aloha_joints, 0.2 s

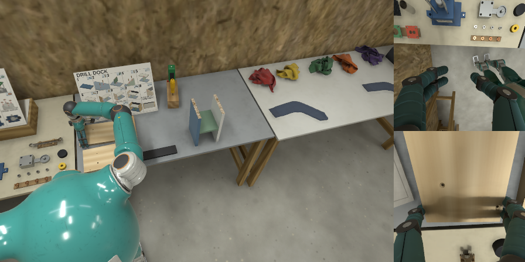R joints 81 35 -80 64 -96 74 63, 559 -132 15, 3 -1 -100, -96 29 -3, 126, tips 0 -71 147, 12 81 142, -12 80 142. L joints 88 95 -59 117 -69 98 -60, 357 341 303, -1 0 -100, -26 -97 0, 41, tips 0 30 146, 12 -29 147, -12 -29 147. Torso joints 484. Base. Camera -437 -184 1235, 47 -35 -81, -52 -85 7
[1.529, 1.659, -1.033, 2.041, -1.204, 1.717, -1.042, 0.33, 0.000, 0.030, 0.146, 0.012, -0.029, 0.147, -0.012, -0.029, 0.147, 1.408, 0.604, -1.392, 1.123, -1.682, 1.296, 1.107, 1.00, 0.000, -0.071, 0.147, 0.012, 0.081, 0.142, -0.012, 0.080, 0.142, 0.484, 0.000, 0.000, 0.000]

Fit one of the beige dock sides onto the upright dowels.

[1.531, 1.658, -1.032, 2.041, -1.204, 1.718, -1.041, 0.30, 0.000, 0.026, 0.145, 0.012, -0.027, 0.147, -0.012, -0.027, 0.147, 1.403, 0.621, -1.377, 1.133, -1.665, 1.291, 1.092, 0.94, 0.000, -0.021, 0.149, 0.012, 0.041, 0.151, -0.012, 0.040, 0.151, 0.484, 0.000, 0.000, 0.000]
